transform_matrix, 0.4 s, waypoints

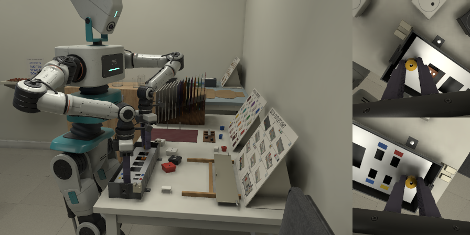R 358 -337 55, 0 0 -100, 46 -89 0, 24. L 291 21 56, 0 0 -100, 80 -60 0, 24. Base. Camera 822 -1288 579, -27 93 -26, 96 28 1
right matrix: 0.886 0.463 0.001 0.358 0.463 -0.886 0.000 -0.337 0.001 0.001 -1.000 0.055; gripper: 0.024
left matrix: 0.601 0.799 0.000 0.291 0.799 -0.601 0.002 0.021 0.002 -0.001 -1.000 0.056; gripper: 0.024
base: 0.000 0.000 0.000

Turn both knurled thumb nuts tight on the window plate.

right matrix: 0.937 -0.350 0.006 0.359 -0.350 -0.937 0.001 -0.338 0.005 -0.003 -1.000 0.056; gripper: 0.013
left matrix: 0.996 0.087 0.000 0.292 0.087 -0.996 -0.009 0.020 -0.001 0.009 -1.000 0.056; gripper: 0.014
